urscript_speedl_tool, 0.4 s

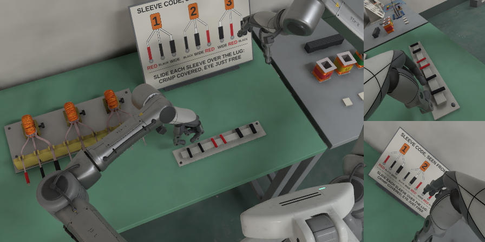R 263 905 823, 0 100 0, -49 0 87, 104, tips 9 -10 133, 25 112 135, 7 113 135, -11 113 131. L 87 1161 642, 9 97 -24, -93 -1 -37, 4, tips 17 -36 122, 19 -66 124, 7 -47 80, -11 -43 72. Base. Camera 1211, 5 85 53, 100 -6 0

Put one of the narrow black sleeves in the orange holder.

speedl(in_tool([0.000, 0.000, 0.000, 0.00, 0.00, 0.00]), a=5) # right
rq_move(0) # right
set_thumb([0.000, 0.000, 0.000]) # right
set_index([0.000, 0.000, 0.000]) # right
set_middle([0.000, 0.000, 0.000]) # right
set_ring([0.000, 0.000, 0.000]) # right
speedl(in_tool([0.025, -0.002, 0.052, 0.01, 0.00, 0.03]), a=5) # left
rq_move(245) # left
set_thumb([0.000, 0.000, 0.000]) # left
set_index([0.000, 0.000, 0.000]) # left
set_middle([0.000, 0.000, 0.000]) # left
set_ring([0.000, 0.000, 0.000]) # left
set_base([0.000, 0.000, 0.000])
